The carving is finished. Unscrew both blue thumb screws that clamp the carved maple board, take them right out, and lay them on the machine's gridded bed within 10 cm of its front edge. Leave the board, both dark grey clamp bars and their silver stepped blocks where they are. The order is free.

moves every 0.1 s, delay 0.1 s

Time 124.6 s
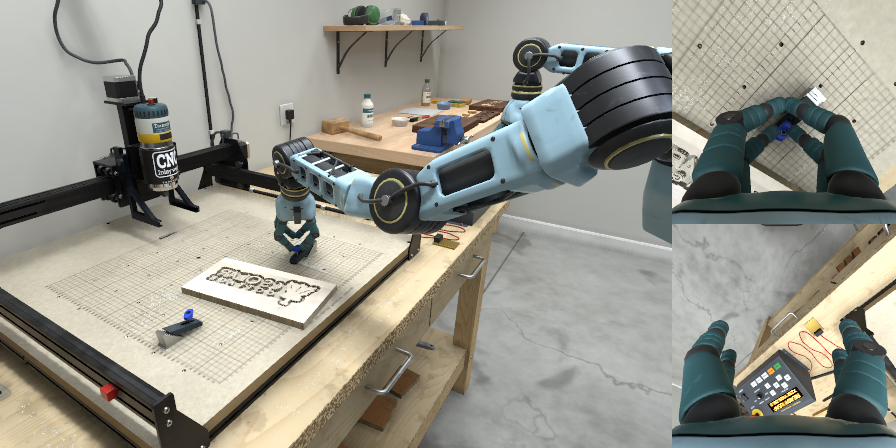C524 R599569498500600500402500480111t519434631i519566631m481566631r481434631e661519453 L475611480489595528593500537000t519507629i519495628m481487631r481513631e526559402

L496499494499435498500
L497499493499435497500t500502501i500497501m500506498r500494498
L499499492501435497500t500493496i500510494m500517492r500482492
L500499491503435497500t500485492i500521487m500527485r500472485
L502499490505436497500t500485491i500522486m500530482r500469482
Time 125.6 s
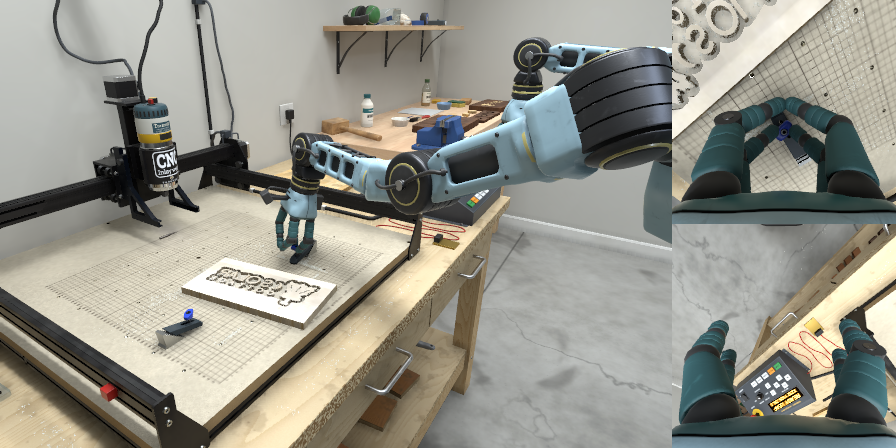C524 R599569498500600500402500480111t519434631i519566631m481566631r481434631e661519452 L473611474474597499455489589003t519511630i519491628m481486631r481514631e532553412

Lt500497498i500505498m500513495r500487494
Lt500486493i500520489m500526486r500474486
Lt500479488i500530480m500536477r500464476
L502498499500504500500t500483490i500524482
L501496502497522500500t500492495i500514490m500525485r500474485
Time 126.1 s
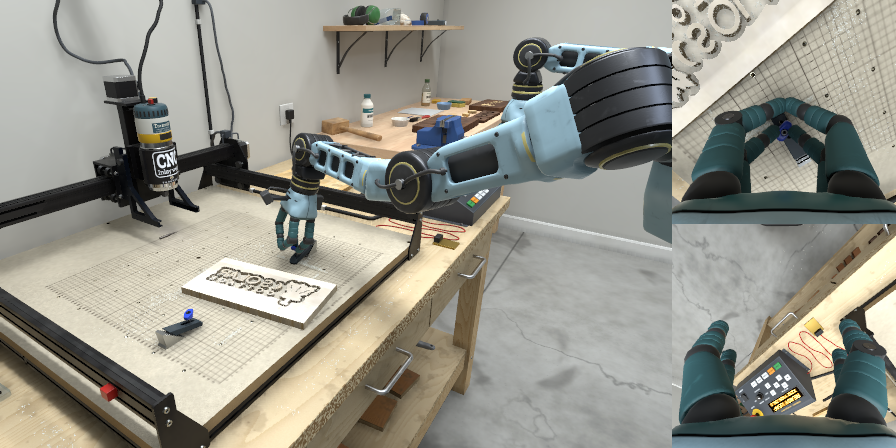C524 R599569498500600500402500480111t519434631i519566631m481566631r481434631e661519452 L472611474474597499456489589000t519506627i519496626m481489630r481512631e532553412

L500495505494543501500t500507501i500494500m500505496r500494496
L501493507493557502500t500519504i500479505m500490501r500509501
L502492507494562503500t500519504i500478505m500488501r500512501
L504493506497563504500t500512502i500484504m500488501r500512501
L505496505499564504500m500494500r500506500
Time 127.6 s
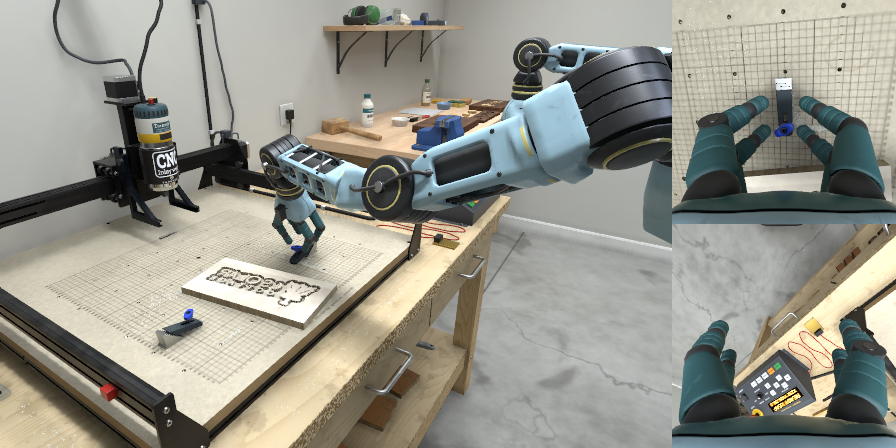C524 R599569498500600500402500480111t519434631i519566631m481566631r481434631e661519453 L480610478516593534560518422030t519523631i519477631m481477631r481523631e522554402

L504503492511541508500
L503501495506520504500
hold
hold
hold
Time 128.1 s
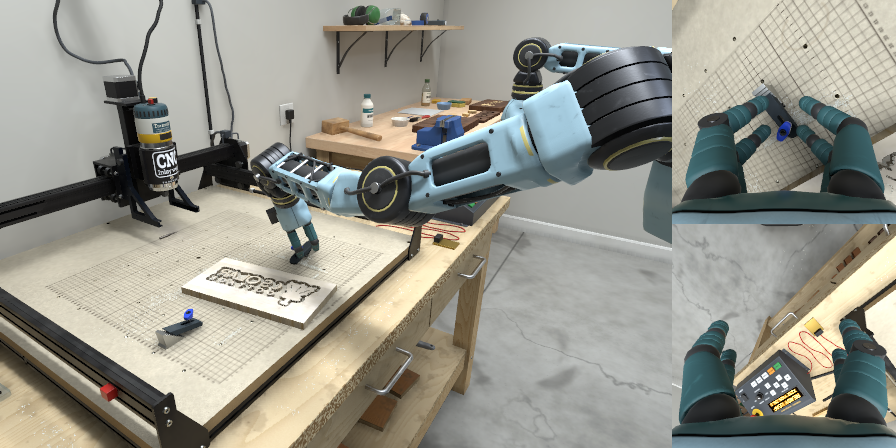C524 R599569498500600500402500480111t519434631i519566631m481566631r481434631e661519452 L480611477520591536536527411030t519523631i519477631m481477631r481523631e521554400

L502498498499498500500t500496500i500505500m500504500r500495500
L501498499498495499500
L501498501496487498500t500496500i500505500m500504500
L501498503493476496500t500496500i500505500m500504500r500495500
L499498505490459492500t500496500i500505500m500504500
L497498506489445489500t500496500i500505500m500504500r500495500
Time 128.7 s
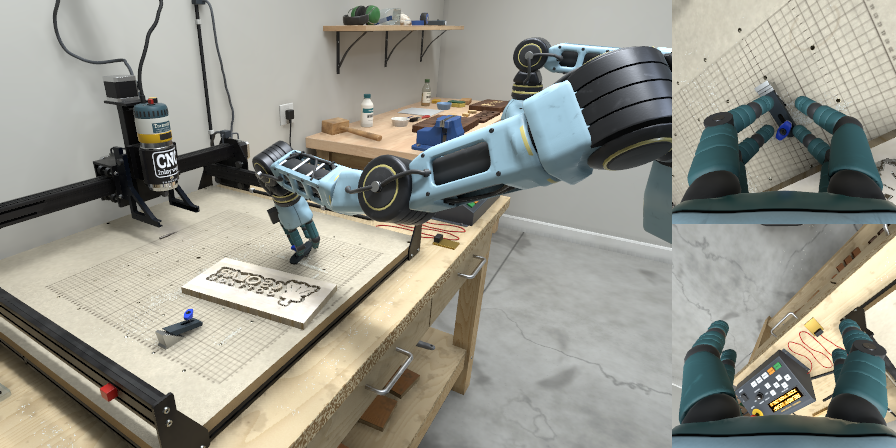C524 R599569498500600500402500480111t519434631i519566631m481566631r481434631e661519453 L480610478517593534555520419018t519517631i519483631m481482631r481517631e522553402

L495498505492436488500t500496500i500505500m500504500r500498500
L494498503495433490500t500496500i500505500m500499500r500501500
L494499501497432492500t500496500i500504500r500500499
L494499499498432495500t500498499i500503498m500505498r500494498
L494499498499432497500t500492496i500514493m500519493r500481493e510510502
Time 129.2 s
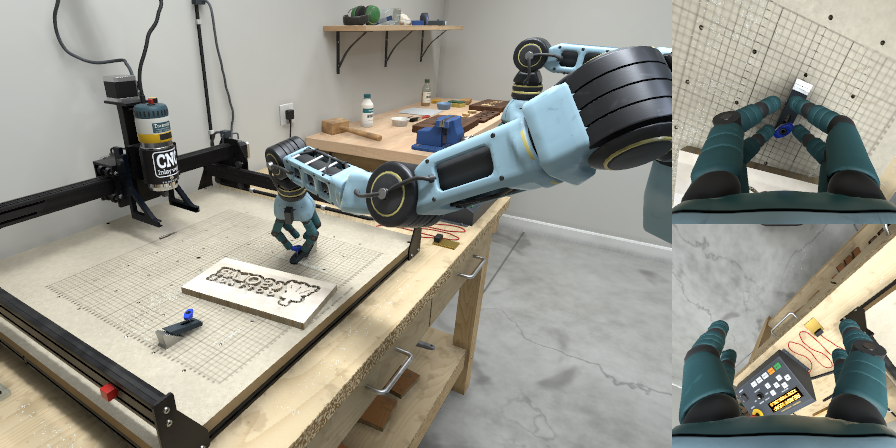C524 R599569498500600500402500480111t519434631i519566631m481566631r481434631e661519452 L476610480496595531599500514004t519511631i519490631m481480632r481518631e526558402

L494499497499431498500t500484492i500525485m500532485r500469485e510503508
L495499495499431498500t500480488i500530479m500540476r500462476
L496499494499432497500t500487493i500520488m500531484r500471484
L498499492501432497500t500494497i500510494m500518491r500481491
L499499491503432497500t500501500i500501499m500509497r500490496
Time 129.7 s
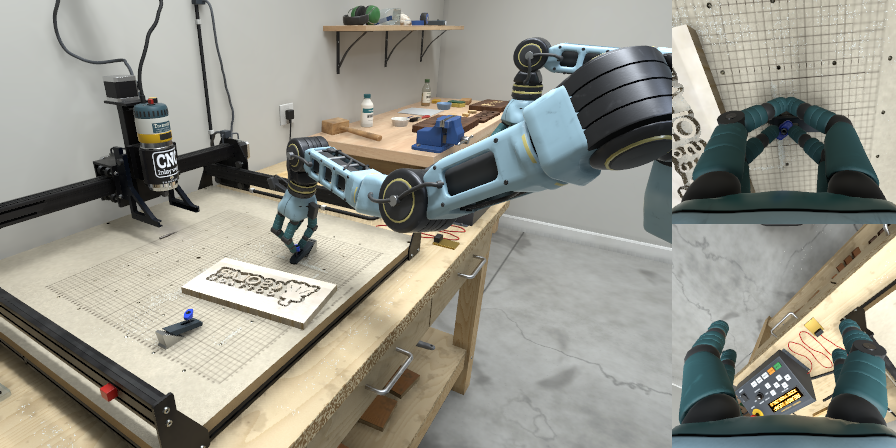C524 R599569498500600500402500480111t519434631i519566631m481566631r481434631e661519452 L472611478477596514545497589000t519507628i519497628m481487630r481512630e530557408

L501499489506432497500t500506501i500494501m500502499r500497499
L503499489507436498500t500505501r500497499
L503499492505456499500t500503501i500495502
L503499496503478500500t500492497i500511495m500517493r500482492
Lt500482491i500525485m500530484r500470483
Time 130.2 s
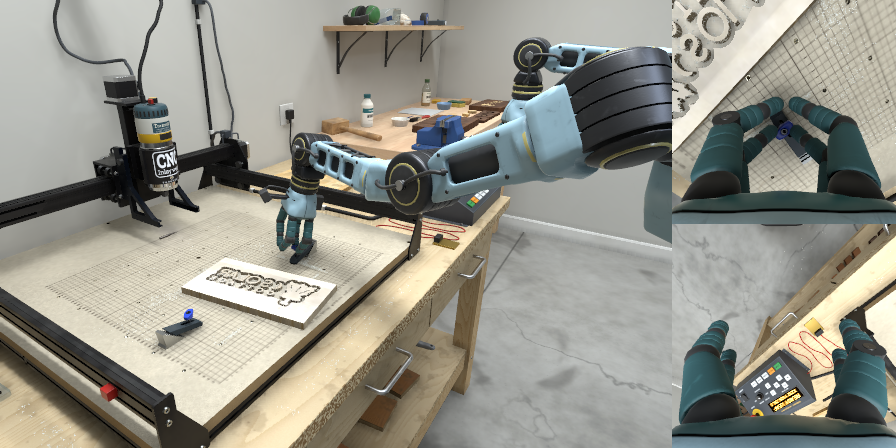C524 R599569498500600500402500480111t519434631i519566631m481566631r481434631e661519452 L472611474475597499457489590004t519512629i519491629m481485630r481514631e532553412

Lt500480488i500529479m500535477r500464476
Lt500485492i500522485m500531481r500468480
Lt500492496i500513492m500523488r500476487
L501498499498509501500t500495498i500509494m500519491r500480490
L500496502496529501500t500503500i500498499m500510496r500489495
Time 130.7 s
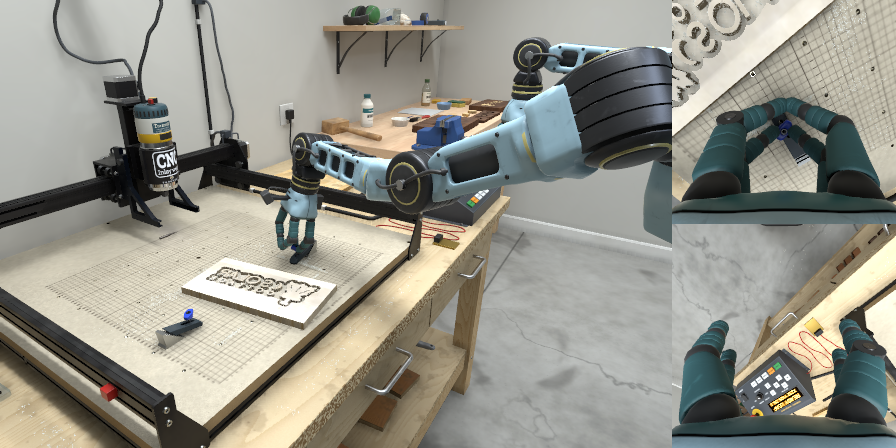C524 R599569498500600500402500480111t519434631i519566631m481566631r481434631e661519452 L473611474474597499455489589000t519508628i519497626m481488630r481512630e532553412

L500495505493548501500t500514503i500484503m500496500r500503499
L501493507493559502500t500518504i500477505m500489502r500510501
L503493507495563503500t500514503m500488502r500511501
L504495505498564504500t500506501i500489502
L505496505500564504500t500501500i500497500m500497500r500504500
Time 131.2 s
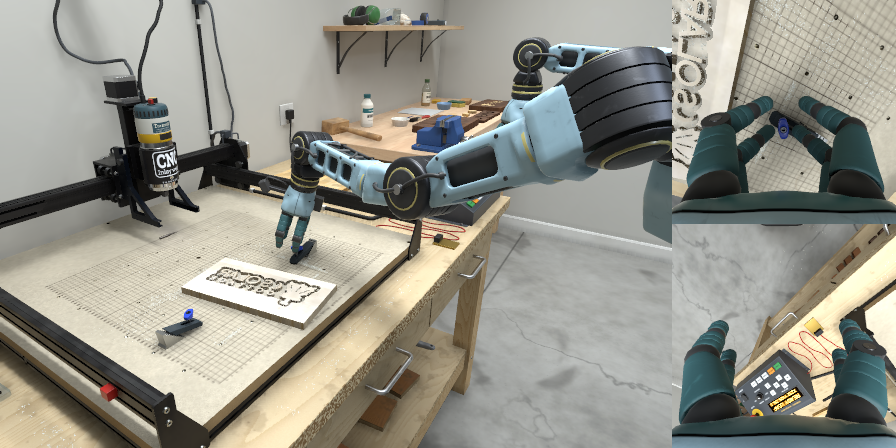C524 R599569498500600500402500480111t519434631i519566631m481566631r481434631e661519453 L473609478476596513542498591034t519526631i519475631m481477631r481522631e531557408

L506497504501564503500t500499500r500501500e488506482
L507498503502564502500i500501500
L508499501502564502500
L508498500503563503500t500499500
L509498498503563504500
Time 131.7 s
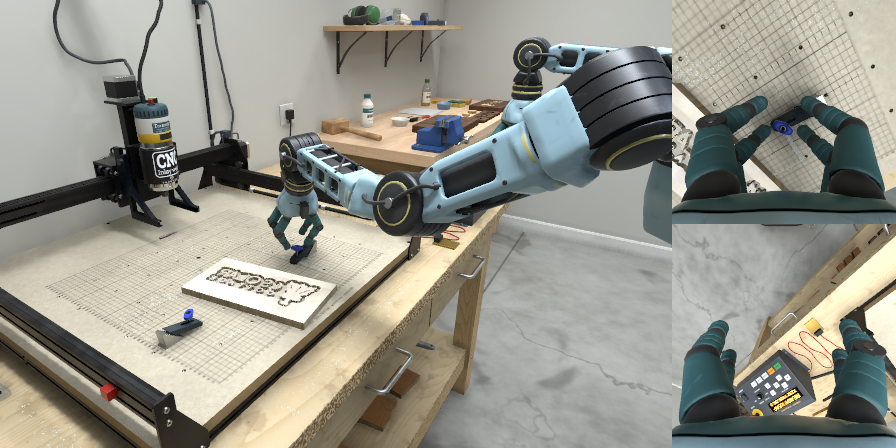C524 R599569498500600500402500480111t519434631i519566631m481566631r481434631e661519452 L475608480493595530598501522033t519525631i519476631m481477631r481523631e525558402

L509499497503563506500
L509501495504564508500t500499500i500501500
L509503493507564511500
L508504490512564512500
L506504489513555511500
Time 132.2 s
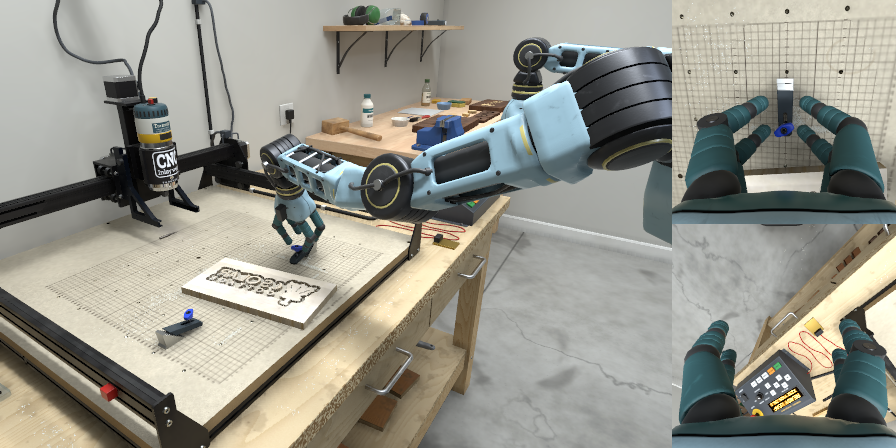C524 R599569498500600500402500480111t519434631i519566631m481566631r481434631e661519452 L479609479513594533570514430030t519523631i519476631m481477631r481523631e522553401

L504502492510534507500
L502500496504515503500
hold
hold
hold
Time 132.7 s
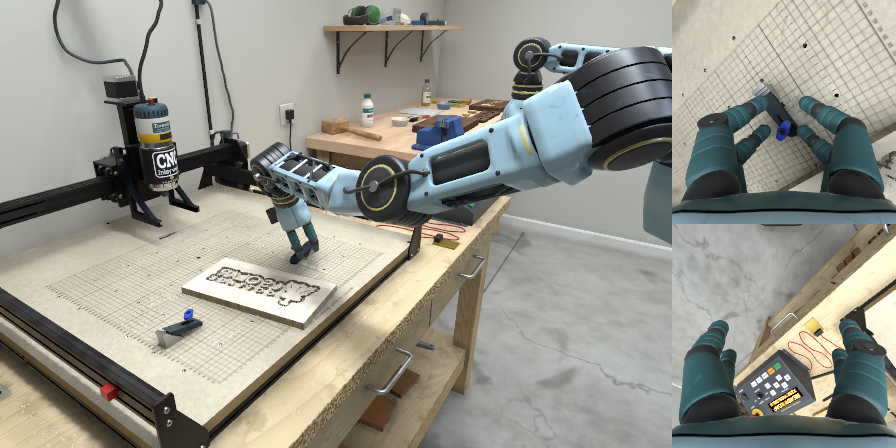C524 R599569498500600500402500480111t519434631i519566631m481566631r481434631e661519452 L480611477520591535535527410030t519523631i519477631m481477631r481523631e521553400

L502498499500498500500t500494500i500504500m500505500r500495500
L502498499499495499500
L502498501496487498500t500494500i500504500m500505500r500495500
L501498503493476495500t500494500i500504500m500505500r500495500
L499498505490459492500t500494500i500504500m500505500r500495500
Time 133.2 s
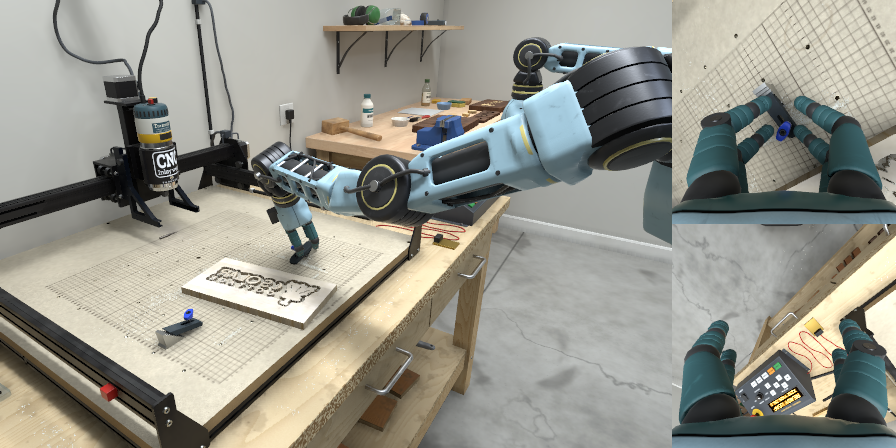C524 R599569498500600500402500480111t519434631i519566631m481566631r481434631e661519453 L480610477519592535545523414020t519517631i519481631m481482631r481518631e521553401

L496498505489444489500t500494500i500504500m500505500r500495500
L495498505492436488500t500496500i500504500m500502500r500499500
L494498503495433490500i500504501m500501500r500500499
L494499501497432493500i500504500r500500499
L494499499498432495500i500505500m500501499
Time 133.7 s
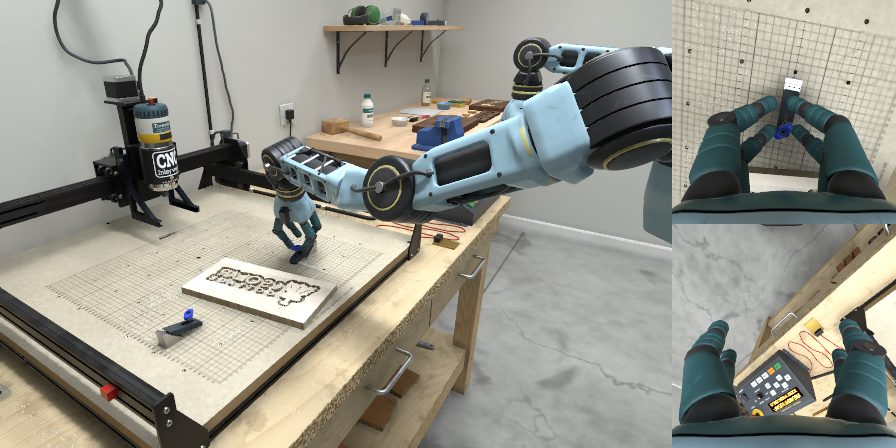C524 R599569498500600500402500480111t519434631i519566631m481566631r481434631e661519452 L477610480503595532598503482007t519510631i519486631m481483632r481517631e524556402

L494499497498432497500t500496498i500505498m500509497r500493498
L494500495498432498500t500491496i500511495m500517494r500485495
L496499494499431498500t500486493i500517490m500525489r500477490
L497499493500431497500i500516491m500525488r500477489
L498499492501432497500t500495498i500507497m500514494r500487495
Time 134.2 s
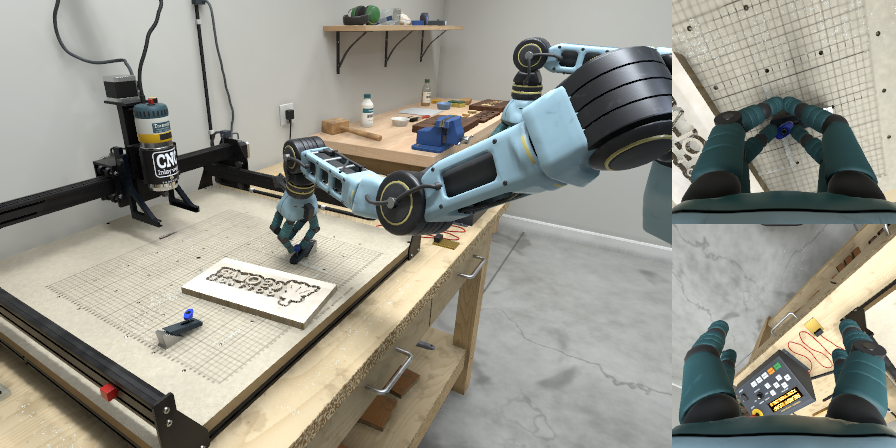C524 R599569498500600500402500480111t519434631i519566631m481566631r481434631e661519453 L473610478479596519563498578000t519504629i519493629m481486631r481514630e530558406

L500499491503432496500t500502501i500497501m500504499r500497499
L502499490506432497500t500503501
L503499490507436498500i500498500m500505498
L503499492505456500500t500499500i500502499m500509497r500492498
Lt500493497i500510495m500517493r500484494
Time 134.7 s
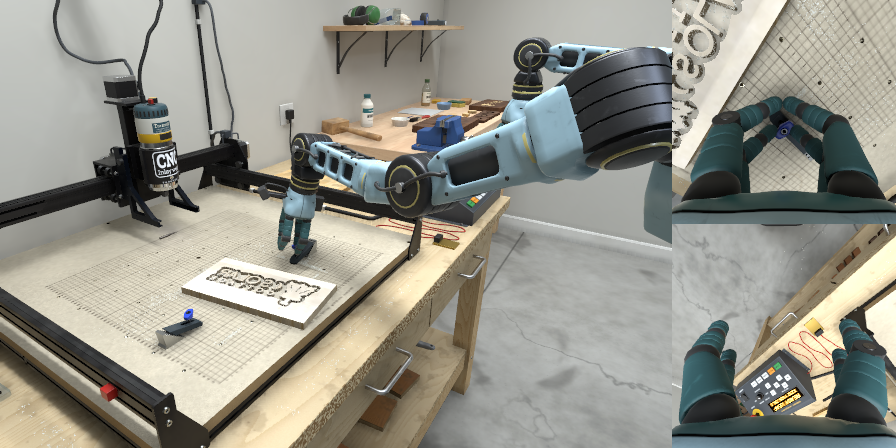C524 R599569498500600500402500480111t519434631i519566631m481566631r481434631e661519452 L472611474475597501465490593000t519507630i519491629m481485631r481515631e532553412

L502499498501493500500t500487493i500518490m500524488r500476488
Lt500491495i500513493m500520490r500480490
L502499498500500500500t500499499i500503499m500510496r500491496
L502498498t500503501i500496501m500504499r500497499
Lt500503501
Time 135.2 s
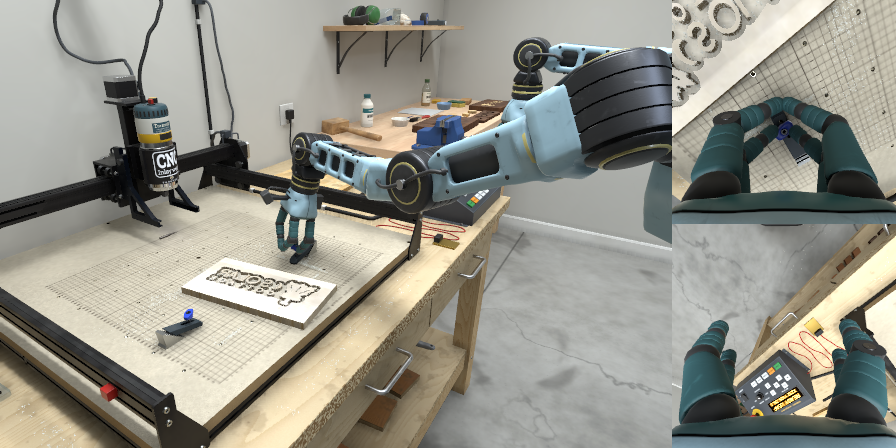C524 R599569498500600500402500480111t519434631i519566631m481566631r481434631e661519452 L473611474475597499455489589000t519505629i519493628m481486631r481514631e532553412

hold
Lt500495498i500508497m500514495r500487495
L501498500499510500500m500513495
L500496503496531501500t500504500i500499500m500505497r500495497
L500495506493550502500t500515502i500488503m500494500r500505500
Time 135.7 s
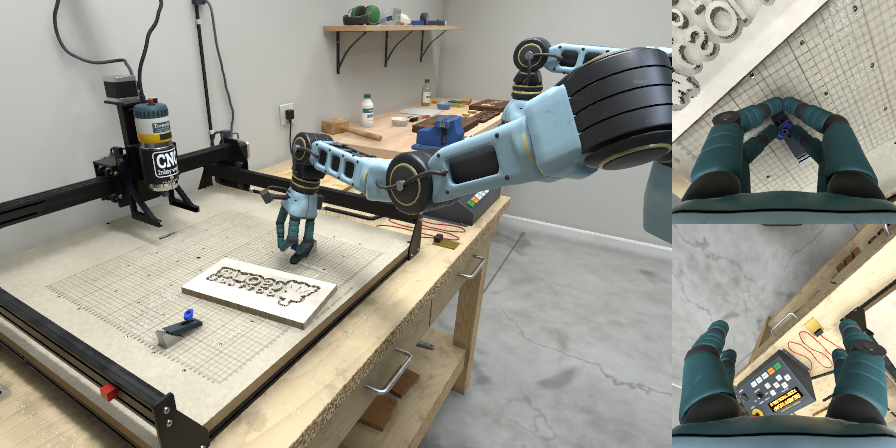C524 R599569498500600500402500480111t519434631i519566631m481566631r481434631e661519452 L472610475474597502477492597000t519508629i519492628m481487630r481514630e532553412

L501493507493560503500t500518502i500484503m500490500r500509500
L503494507495563503500m500489501r500510501
L504495506498563503500m500494501r500506501e491511483
L505497505500563503500t500501500i500497500e490509481
L506497503501564503500
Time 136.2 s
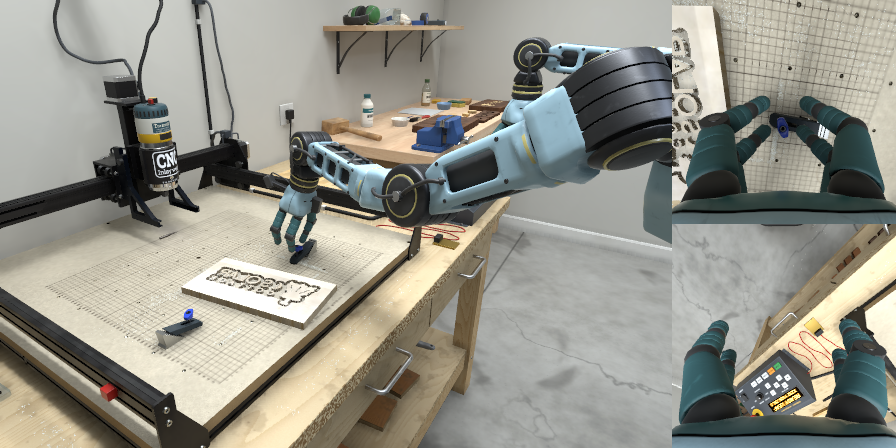C524 R599569498500600500402500480111t519434631i519566631m481566631r481434631e661519453 L473608479478596518561499579030t519524631i519477631m481477631r481523631e529558406

L508498502502564503500
L508498501503564502500
L509498500503564502500
L509498499503564504500
L509499497503563506500
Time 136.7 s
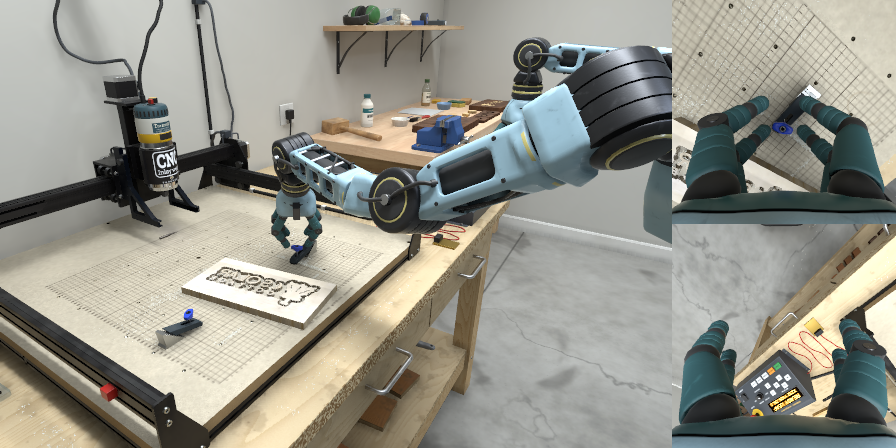C524 R599569498500600500402500480111t519434631i519566631m481566631r481434631e661519453 L477608480503595532598503480030t519523631i519477631m481476631r481523631e524556402

L509501494505563509500
L508503492508563511500
L507504490512564512500
L506504490513553511500
L504502493509532506500
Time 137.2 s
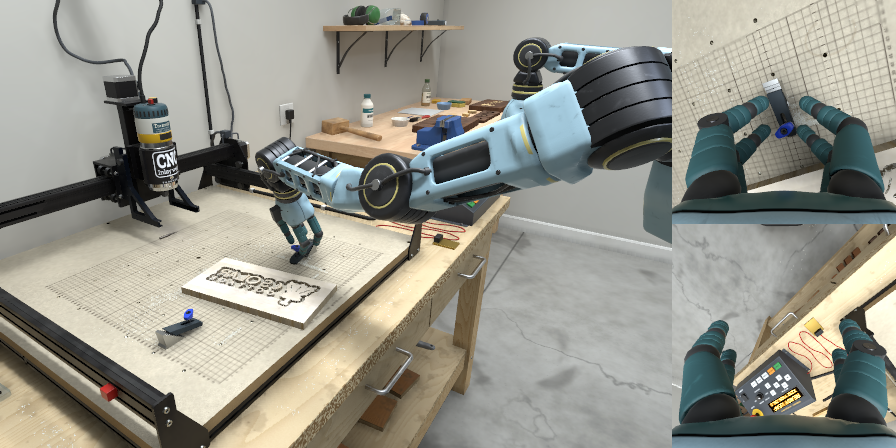C524 R599569498500600500402500480111t519434631i519566631m481566631r481434631e661519453 L480610477519592536542525413030t519523631i519477631m481476631r481523631e521553401

L503500496504513503500
L502499498
hold
hold
Lt500495500i500505500m500506500r500494500
L502499499499499500500
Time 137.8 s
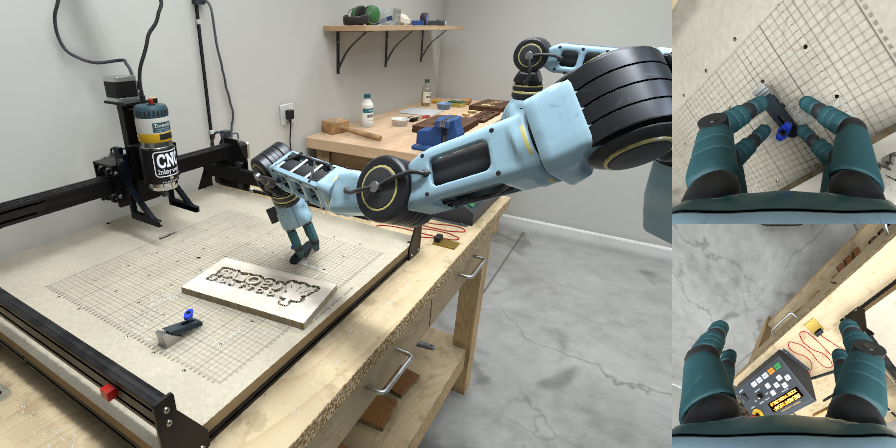C524 R599569498500600500402500480111t519434631i519566631m481566631r481434631e661519452 L480610477520591536536527411028t519522631i519478631m481478631r481522631e521554400

L502498499499497499500t500495500m500506500r500494500
L502498500498493499500t500495500i500505500m500506500r500494500
L501498501496486498500t500495500m500506500r500494500
L500498502494477496500t500495500i500504500m500506500r500494500
L498498504491461492500t500495500i500505500m500501499r500499499
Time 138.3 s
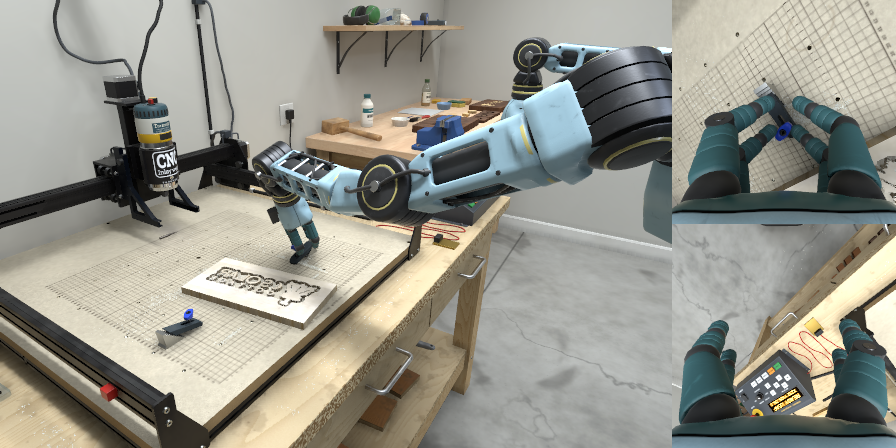C524 R599569498500600500402500480111t519434631i519566631m481566631r481434631e661519453 L480610477518592535547523415014t519515631i519484631m481485632r481515632e521553401

L497498506490446489500t500495500m500501499r500499499
L495499505492436488500t500497500i500505500
L494498503495433490500t500498499i500503499m500507498r500493498
L493499501497432492500t500494497i500509496m500515495r500484495
L494499499498432495500t500490495i500516492m500523490r500477490
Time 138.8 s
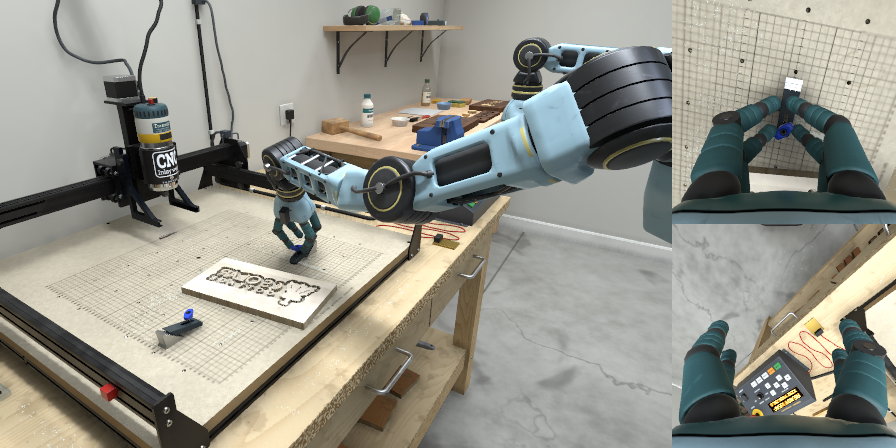C524 R599569498500600500402500480111t519434631i519566631m481566631r481434631e661519452 L477610480503595532598503482002t519509630i519490630m481484632r481516632e525556402

L494499497498432497500t500490495i500516492m500524489r500476489
L495499496498432498500t500495497i500509495m500519491r500481491
L496499494499432498500t500502501i500499500m500509497r500491497
L497499493500432497500t500504501i500496501m500506498r500494498
L498499491501432496500i500496501m500506498
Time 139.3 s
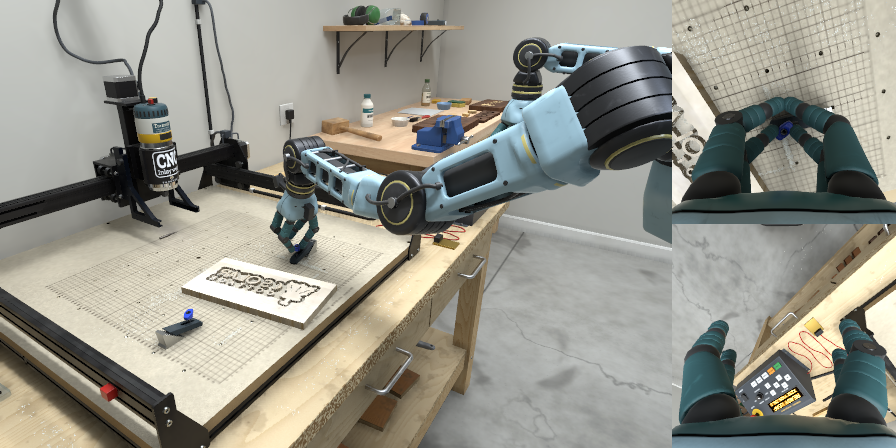C524 R599569498500600500402500480111t519434631i519566631m481566631r481434631e661519453 L473610478479596519563498578000t519507629i519493629m481486631r481514632e530558406

L500499490503432496500t500499500i500501500m500510497r500490496
L502499490505432497500t500492497i500511495m500519492r500481491
L504499490507436499500t500486493i500520489m500527486r500471485
L504499493506456500500m500527485r500471484
L503498496503478500500t500495497i500509495m500519491r500480491
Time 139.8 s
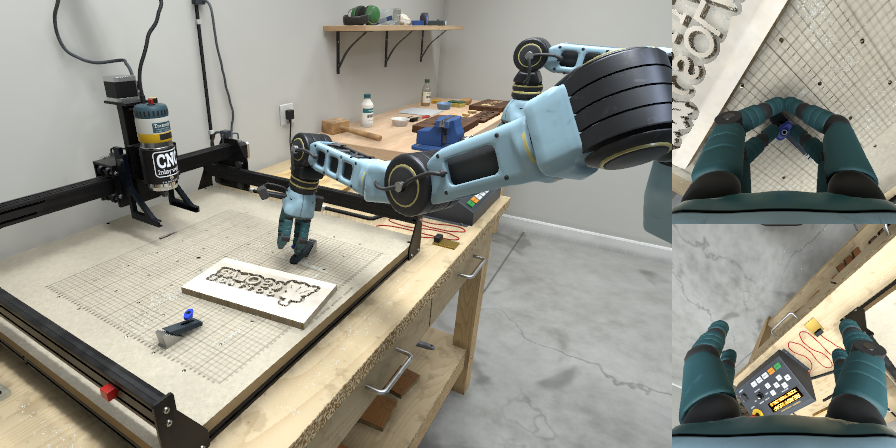C524 R599569498500600500402500480111t519434631i519566631m481566631r481434631e661519452 L472611474474597500465490593000t519505628i519495628m481488631r481513631e532553412

Lt500502500i500499500m500509496r500490496
Lt500505502i500494502m500505499r500494498
Lt500504501m500505498
Lt500499499i500502499m500511496r500488495
L502499498500501500500t500491496i500513494m500520491r500480491
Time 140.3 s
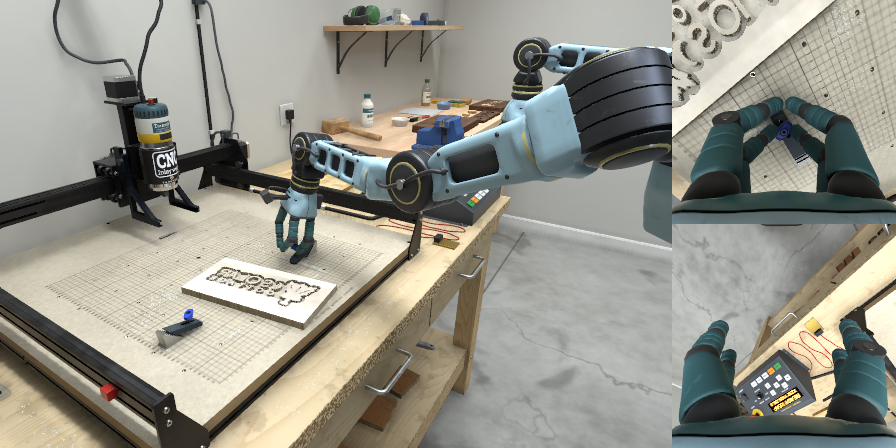C524 R599569498500600500402500480111t519434631i519566631m481566631r481434631e661519452 L472610474474597499455489589003t519510630i519490629m481486631r481514632e532552413

L501498500498517501500t500494498i500509496m500516493r500484493
L500496504494539501500t500506501i500495501m500504497r500496497
L501494506493556502500t500516503i500484503m500492500r500507499
L502493508494564503500t500516502i500482503m500489500r500510499
L504494507496566504500i500487502m500489500r500511500e492513483
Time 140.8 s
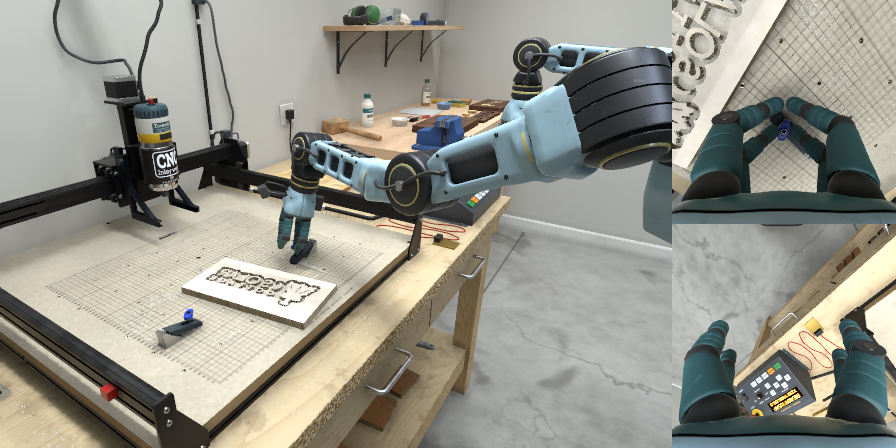C524 R599569498500600500402500480111t519434631i519566631m481566631r481434631e661519453 L472609477475596507513496599020t519520631i519483630m481482631r481518630e532555410

L505495506498567504500m500494501r500506501e489510481
L506497504500567503500m500498500
L507498503502567502500
L508498502503566502500r500499500
L509498500503566502500
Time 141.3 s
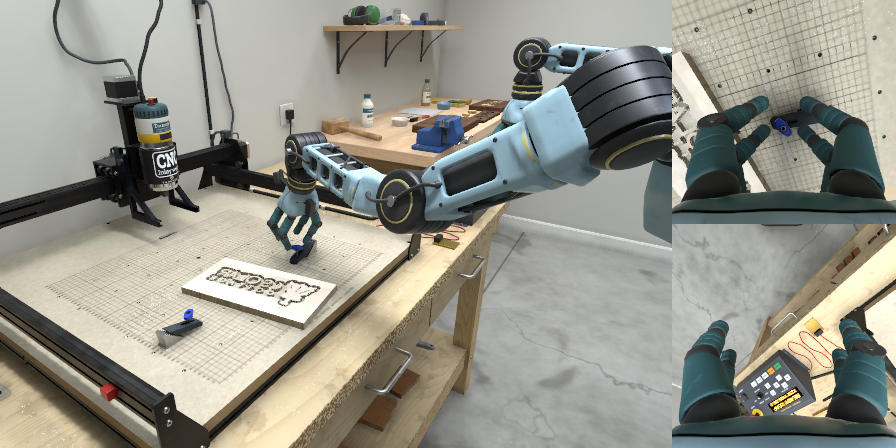C524 R599569498500600500402500480111t519434631i519566631m481566631r481434631e661519452 L475608480489595528593500537031t519524631i519477631m481476631r481524631e527559402

L509498499503566504500
L509498497503566506500
L509500495505566509500
L509502492508567511500
L508504490512567513500
